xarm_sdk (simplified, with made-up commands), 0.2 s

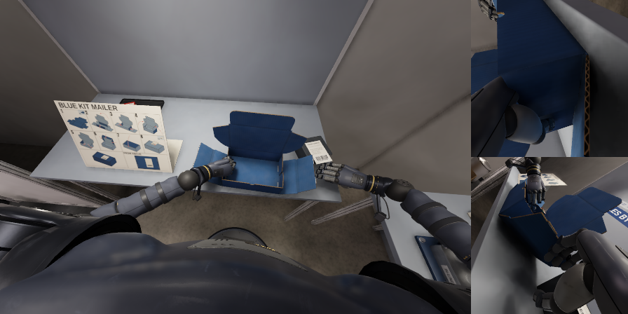R 435 -308 66, 40 47 -79, -2 86 51, 45, tips 15 17 124, 21 77 125, 4 77 125, -13 78 122, -27 80 109. L 464 106 40, 86 1 -51, -2 100 -2, 0, tips 8 -43 122, 23 -54 126, 8 -54 125, -10 -43 56, -22 -42 51. Base. Camera 115 10 670, 51 8 -85, 16 -99 0
right.set_servo_cartesian([435.2, -307.9, 65.7, 147.1, 20.7, 168.2])
right.set_gripper_position(397)
right.move_thumb(15.0, 17.1, 124.0)
right.move_index(21.3, 76.8, 125.2)
right.move_middle(4.4, 77.0, 125.3)
right.move_ring(-12.6, 77.7, 121.9)
right.move_little(-27.2, 80.2, 109.4)
left.set_servo_cartesian([463.7, 105.8, 40.2, -178.1, 59.2, -177.5])
left.set_gripper_position(0)
left.move_thumb(8.4, -43.0, 122.2)
left.move_index(22.9, -54.4, 126.1)
left.move_middle(7.7, -54.4, 125.1)
left.move_ring(-10.5, -42.6, 55.8)
left.move_little(-22.1, -41.9, 50.9)
base.move(0.0, 0.0, 0.0)

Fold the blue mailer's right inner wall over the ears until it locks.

right.set_servo_cartesian([436.4, -284.3, 66.7, 146.1, 20.3, 167.9])
right.set_gripper_position(403)
right.move_thumb(15.1, 16.5, 124.0)
right.move_index(21.3, 77.3, 125.2)
right.move_middle(4.3, 77.0, 125.3)
right.move_ring(-12.6, 77.5, 121.9)
left.set_servo_cartesian([464.6, 108.9, 29.6, -179.9, 60.1, -179.0])
left.move_thumb(21.1, -79.6, 101.6)
left.move_index(18.8, -32.5, 115.4)
left.move_middle(4.1, -34.6, 114.3)
left.move_ring(-10.7, -42.8, 55.5)
left.move_little(-21.8, -41.9, 50.9)
